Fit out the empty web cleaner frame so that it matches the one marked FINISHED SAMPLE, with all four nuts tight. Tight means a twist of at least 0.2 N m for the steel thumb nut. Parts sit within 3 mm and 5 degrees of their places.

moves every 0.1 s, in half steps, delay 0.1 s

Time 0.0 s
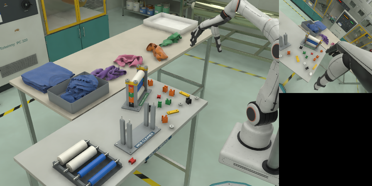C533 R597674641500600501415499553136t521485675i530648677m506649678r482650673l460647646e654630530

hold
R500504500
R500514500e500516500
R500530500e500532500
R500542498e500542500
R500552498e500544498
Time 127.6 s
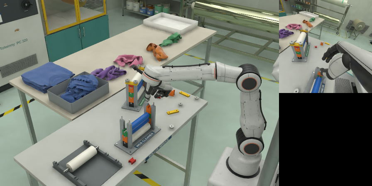C533 R519721585474594523566500575036t521538676i534595678m509595678r486557594l469555585e617660524

R566528612500490500500
R567546610500490500500
R563556607502490500500
R565556610502492500500
R565556608502492500500
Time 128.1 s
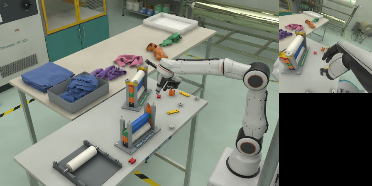C533 R535731614472594519558501582036t521538676i534595678m509595678r486557594l469555585e627659526

R564554605502492500500
R564556605504492501500
R564556605504492499500
R564556605502492499500
R564556605502492500500
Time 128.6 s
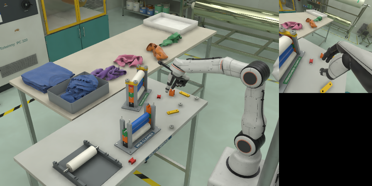C533 R551746643471594516550501587036t521538676i534595678m509595678r486557594l469555585e627659530

R555550591504494501500
R545540574504496501500
R534528554504496499500
R522518535
R511508515
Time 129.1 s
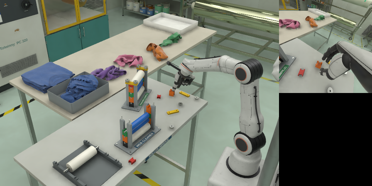C533 R562757664470594514544501590036t521538676i534595678m509595678r486557594l469555585e623661541

hold
hold
hold
hold
hold
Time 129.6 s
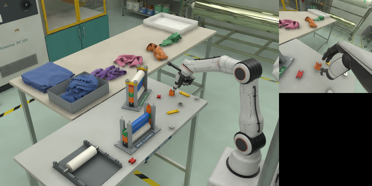C533 R563757665470594516545500589036t521538676i534595678m509595678r486557594l469555585e623662542

R500498498
R499498496
hold
hold
hold
R491510510
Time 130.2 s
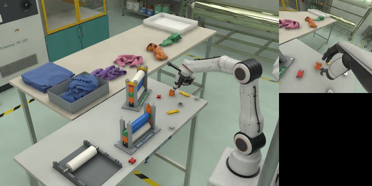C533 R563757665470594516545499589036t521538676i534595678m509595678r486557594l469555585e623662542

R483524518
R481540518
R483542510t500503500i500496500m500498500
R488538507t500505500i500494500m500495500
R493526504i500494500
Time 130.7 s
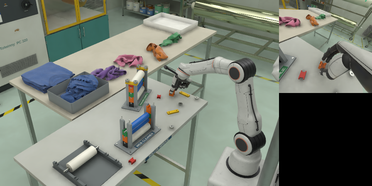C533 R558766668470594515545500589033t521539676i534593678m509594678r486557594l469555585e619664548

R496512501t500504500i500494499m500495500
R500502498t500503500i500494500m500495500
Rt500503500i500494500m500495500
Rt500504500i500498500m500495500
R500498498t500503499i499497499m500499499
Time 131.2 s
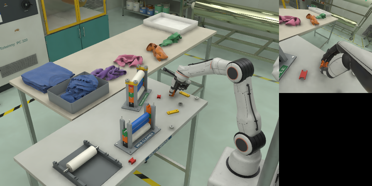C533 R558769669470594516545499589021t521544677i534585679m509587678r486557594l469555585e617665550

Rt501513496i499494497m500495497r500500497l501501497
Rt502522493i498489496m500491496r500500496l501501496
Rt503524492i498488496m499490496r500500496
R500494498r500500496l501501496
R498476493i498487496m499489496r500500496
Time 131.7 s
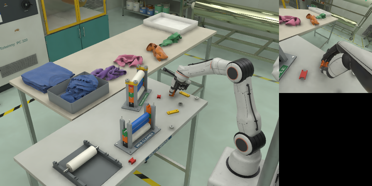C533 R558769669470594516545499589018t521546676i534584678m509586677r486557590l470556581e617665550

R492454483r500500496l501501497
R475440454500502500500r499501496l500501497
R459438427500504500500
R449436410500506500500r499501496l500501497
R444436403498506501500
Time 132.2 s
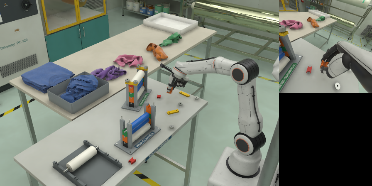C533 R551756658470594517547499588017t521546676i534584678m509585678r486558584l470558576e620662542

R442438403498506500500r500501497l500501497
R444438403498504500500
R442438403496504499500r500502498
R444438403496504501500
R444440405496504501500
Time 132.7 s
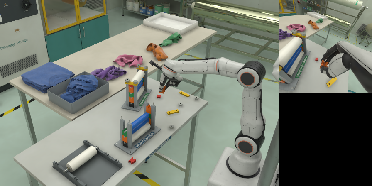C533 R536739632471594519553499585017t521546676i534584678m509585678r486559580l469559573e623660531

R444438405498506501500t502523493r499502499
R442438403498506500500
R442440405498504500500
R442438405496504501500
R444442405496504501500
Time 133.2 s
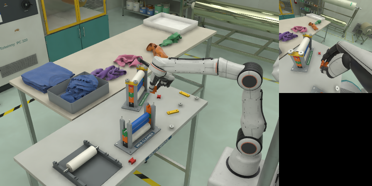C533 R521722606472594521557499582017t521546676i534584678m509585678r485561579l469560572e621660527

R443450401498504500500
R440464398498506500500
R437484393498506501500
R437504393498506501500
R435514390498506501500
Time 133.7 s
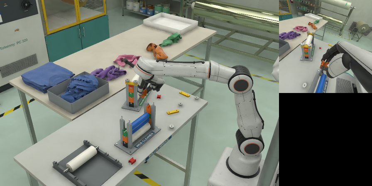C533 R505713578473594521562500578017t521546676i534584678m509585678r485561579l469560572e609663525

R435516390498506501500
R437514393498506501500
R442514398498504501500
R452524415498504501500
R463532437
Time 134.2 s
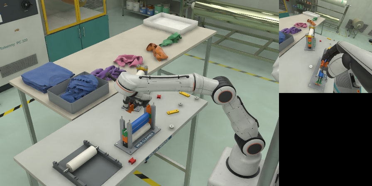C533 R488716550474594523567501574017t521546676i534584678m509585678r485561579l469560572e590672517

R480534466
R495528488
R502516499500500502500
R502504500
hold
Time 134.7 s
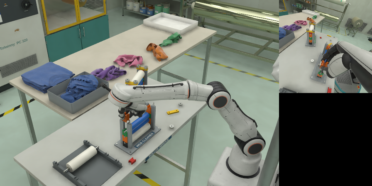C533 R484724543474594523568501573017t521546676i534584678m509585678r485561579l469560572e584676514

hold
hold
hold
R505496503
hold
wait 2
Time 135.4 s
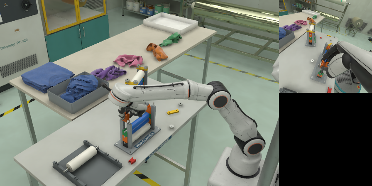C533 R484723543474594523568501574017t521546676i534584678m509585678r485561579l469560572e584676514

R502504499501500496500
R502508499501500494500
R500514498
R502516500
R504520501
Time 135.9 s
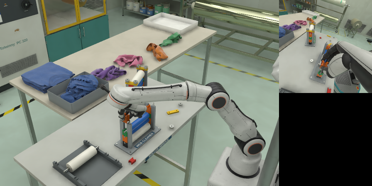C533 R484725543476594523568499574017t521546676i534584678m509585678r485561579l469560572e583677514

R504524499
R504534501
R502542500
R502538500
R504528501
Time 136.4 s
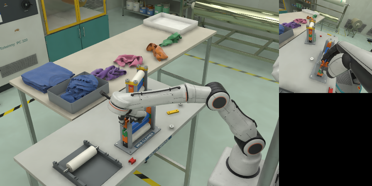C533 R484734543476594524568499573017t521546676i534584678m509585678r485561579l469560572e583677514

R504518501
R504510501
hold
hold
hold
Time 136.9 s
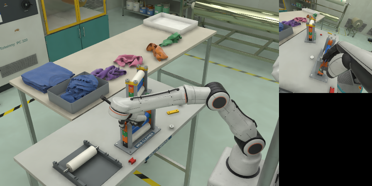C533 R484739543476594523568499574017t521546676i534584678m509585678r485561579l469560572e583677514

R502500500t502518495i498491497m500492496
Rt501506499i499497499m500497499
Rt500499500i500501500m500501500
Rt500499500i500501500m500501500
Rt500498500i500502500m500502500
Rt500498500i500502500m500502500
Rt500495500i500507500m500506500r500499502l500499502
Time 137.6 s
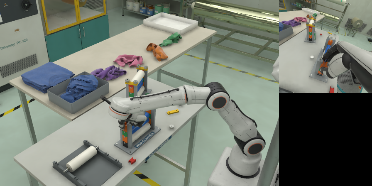C533 R484740543476594523568499573022t521543676i534586678m509588678r485561579l469560572e583677514

Ri500507500l500500504
Rt500498500m500504500r500497508l500498505
Rr500498505l501497508
Rr501496506
Rr501498505l501500504
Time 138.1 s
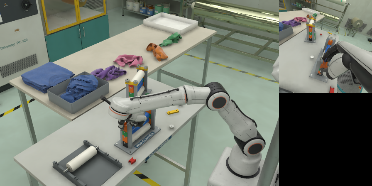C533 R484740543476594523568499574033t521539676i534594678m509593678r486558586l469556580e583677514

Rl501500502
Rr500500503l501500502
Rr499501502
R504494501t500497500i500503500m500503500r499501502l500499501
R504476501t500492500i500508500m500509500r500501502
R502452500t500487500i500512500m500513500
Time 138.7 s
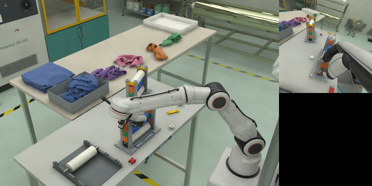C533 R484739543476594523568499573034t521539676i534594678m509594678r486556592l470556584e583677514

R499422498498496500500
R489404493499488498500
R467416483498470493500
R443448471497452489500
R433484464499442487500
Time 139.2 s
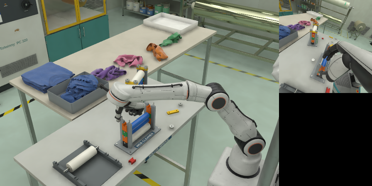C533 R481720541476595519559499581059t521526676i534606678m509607678r486557594l469555584e581678513

R431510464501438488500
R431534462501438490500
R429552461502438490500
R432560460504438491500
R432564458504438493500
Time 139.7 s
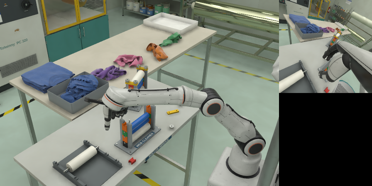C533 R463725531483598508507493600059t521526676i534606678m509607678r486557594l469555584e576683510

R432562458506438493500
R432562458508438494500
R432562458507440496500
R436560459507442498500
R445552465507450498500
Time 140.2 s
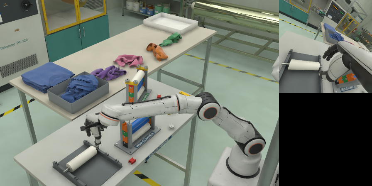C533 R444743520490599507452489587059t521526676i534606678m509607678r486557594l469555584e573687508

R456542470506458500500
R470528480503470503500
R483518487503480503500
R493508494
R499502498499496504500
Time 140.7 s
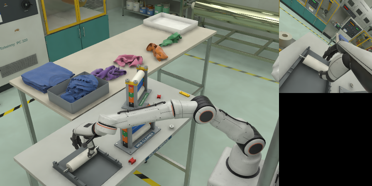C533 R433753513491599510425486565059t521526676i534606678m509607678r486557594l469555584e569690508

hold
hold
R492514498
R484530498
R485546500
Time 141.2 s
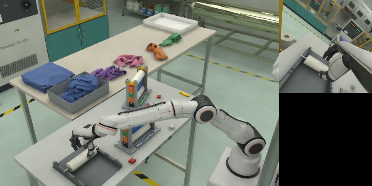C533 R432754513489599510424485564059t521526676i534606678m509607678r486557594l469555584e569691508

R493546502498500501500t500504500i500497500m500497500
R497538503t500506500i500494500m500495500
R499526504500500502500t500506500m500495500
R501514502t500504500i500494500m500495500
Rt500504500i500494500m500495500
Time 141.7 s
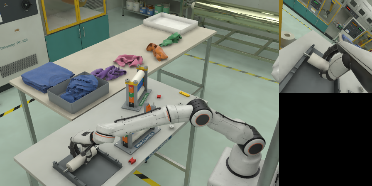C533 R429766513489599509424486564049t521531676i534601678m509602678r486557594l469555584e566695508

R502498500t500499500i499499500m500499500
Rt501510498i499495498m500496498r500501498l501501499
Rt502521495i498491497m500492497r500500496l501501496
Rt503528493i498487497m500489496r500500496
Rr499500496l501501496
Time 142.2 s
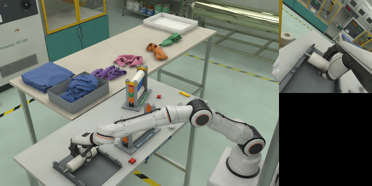C533 R429766513489599509424486564045t521533676i534599678m509600677r486557591l470556582e566695508

Ri499486497m499488496r499500496l501501497
R502494500m499488497r500500496l501501497
R504474501r500501496l500501497
R506450501t503527493r500501496l500501497
R519416513
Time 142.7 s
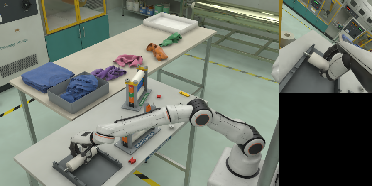C533 R429764513489599509424486564044t521533676i534598678m509599678r486558585l470558576e566695508

R537398524498500500500t502527493r500501496l500501497
R555392537499500498500
R565396544497500495500
R569402547r499502499l500501499
R568402549497500497500
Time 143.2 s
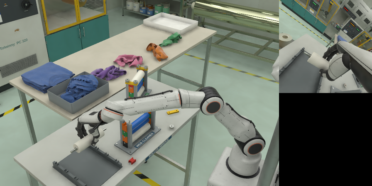C533 R441739521490599507424488564044t521533676i534598678m509599678r486559580l469559573e577682512

R570402549497500495500
R572404550
R579418553497500495500
R589436562498500493500
R596460568496500493500
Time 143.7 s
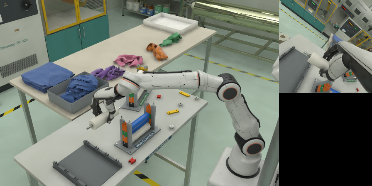C533 R461716535492600505424491564044t521533676i534598678m509599678r486560580l469560573e595669519

R601480572
R603492572497500495500
R603500572496502493500
R598516569496502493500
R587534562498500493500
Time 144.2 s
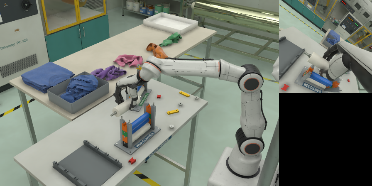C533 R487714554496600501424496564044t521533676i534598678m509599678r486560580l469560573e619660523

R565552544
R539558525
R516550508
R505532503500500498500
R502512500
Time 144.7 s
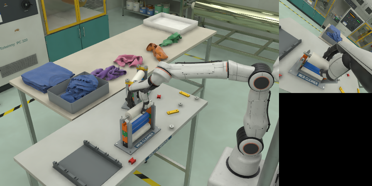C533 R499728562498600500423499564044t521533676i534598678m509599678r486560580l469560573e630658523

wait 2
R504496501
hold
R502498500
R500500500
R500508500500500498500
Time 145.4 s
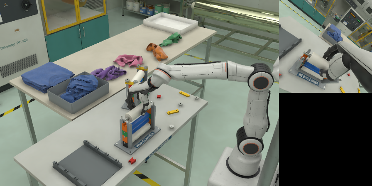C533 R499729562499600500423499564044t521533676i534598678m509599678r486560580l469560573e629658523

R502520500
R502526499
R502520499
R502510500
R504510501
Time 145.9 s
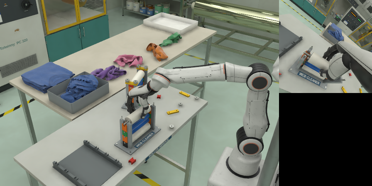C533 R499735562500600500423499564044t521533676i534598678m509599678r486560580l469560573e628659523

R504506501
hold
R502496500
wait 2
R502498500t501514497i499494499m500494498
Rt500499500i500499500m500499500
Ri500501500m500501500
Rt500499500i500502500m500502500
Rt500499500i500502500m500502500
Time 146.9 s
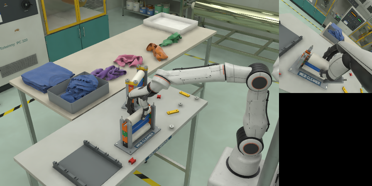C533 R499737562500600500423499564048t521531676i534600678m509600678r486560580l469560573e628659523

Rt500498500i500503500m500503500
Rt500495500i500505500m500505500r500499502l501497503
Rt500496500r500498509l500498504
Rt500498500l501497508
Rr500499504l501499504
Rt501500500r500500503
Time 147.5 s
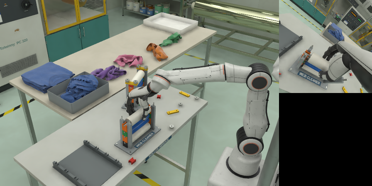C533 R499737562500600500423499564058t521527676i534606678m509606678r486558587l469557577e628659523

Rr500500503l500500502
Rr500500503
Rr500500503l500500502
Rr500500503l501500502
R504488501l501500502
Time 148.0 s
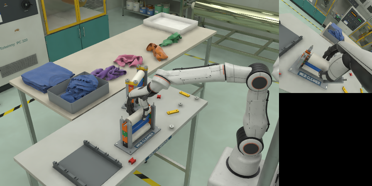C533 R499737562500600500423499564058t521527676i534606678m509606678r486558592l469556582e628659523

R504470501r500499501
R502450500l501499501
R502440500l501499501
R502444500
R502456500l500500501
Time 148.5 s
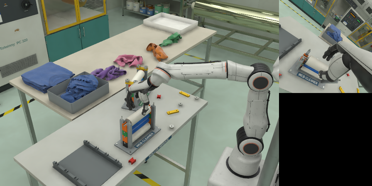C533 R499726562499600500423499564058t521527676i534606678m509606678r486557594l470555584e629659523

R502476500
R502490500
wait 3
Ri500501500
Rt500496501i499507501m500494497
Rt500483503i496520503m498476482
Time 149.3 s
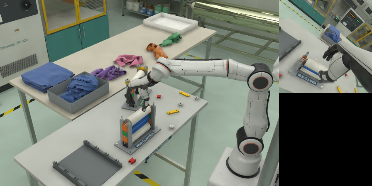C533 R499722562500600500423499564058t521527676i534606678m509606678r486557594l470556585e629659523

Rt500473502i493528502m499458454
Rt500465498i490532497m500465442
Rt500474496i492521495m502483451
Ri495511496m501497479
Rm501499491
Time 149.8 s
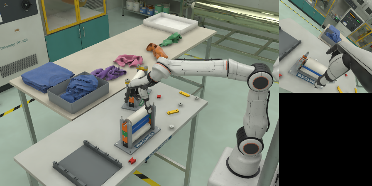C533 R499722562500600500423499564096t521487676i523646677m508562611r486557594l470556585e629659523

Rm500500496
hold
hold
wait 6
R501498494t500502501i499491502
R502496486t500507501i499485502
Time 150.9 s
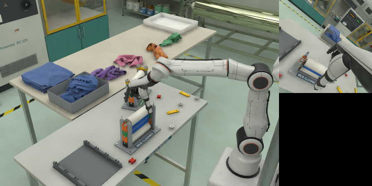C533 R499722562500600500423499564099t521484675i522648676m509562606r486557594l470556585e629659523

R500494475502502500500t500511501i500483501
R498492467t500514501i500488500
R496492458i500489500
R496490451i500487500
R496490445t500503498i500487500
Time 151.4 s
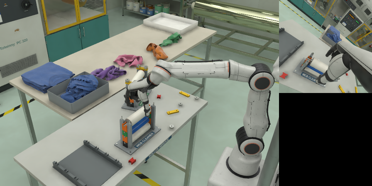C533 R498720553499600501424499565071t521501678i521624678m509562606r486557594l470556585e630658522

R497490441498502500500t500508499i500488494
R497490439t500511500i501488485
R495490441t500512500i502488480
R495492441t500512500i502490485
R495496441500500500500t500511496i502491493
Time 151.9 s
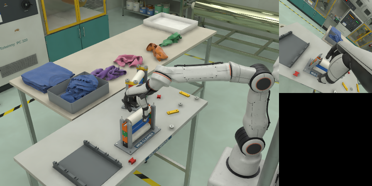C533 R497718537499600501425499566047t521513677i523602660m509562606r486557594l470556585e629659521

R497506441t500510491i500497499
R496518445t501511482i501496500
R497534456498500500500t501510482i500498500
R498548467t501510488
R500556477t500504499
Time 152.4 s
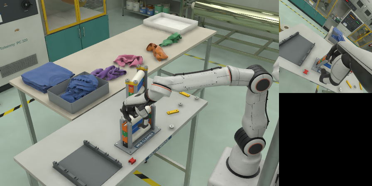C533 R495723523499600501425499566025t523532657i524595656m509562606r486557594l470556585e626659520

R500558484t500501503i501495498m500500498r500501498l501500498
R501558490t500496500i500499500m500500499r500501500l501500500
R501558494t501501496r500500501
R503560495m500500501r500500501l500500501
R503560497t501504498
